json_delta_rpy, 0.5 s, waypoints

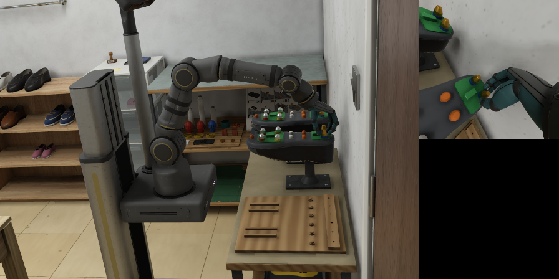R 564 15 193, -1 -1 -100, 94 34 -1, 18, tips 13 25 104, 20 56 105, 6 56 105. Base. Camera 515 -1448 790, -20 90 -38, 98 17 -11

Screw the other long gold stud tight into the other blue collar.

{"arm": {"position": {"x": 1.3, "y": 0.3, "z": -2.9}, "rotation": {"roll": 0.8, "pitch": -0.5, "yaw": 40.0}, "grip": 0.25, "thumb": {"thumb_x": 0.0, "thumb_y": -1.5, "thumb_z": 0.0}, "index": {"index_x": 0.0, "index_y": 0.2, "index_z": 0.0}, "middle": {"middle_x": 0.0, "middle_y": 0.1, "middle_z": -0.4}}, "base": {"forward": 0.0, "left": 0.1, "turn_left": 0.0}}
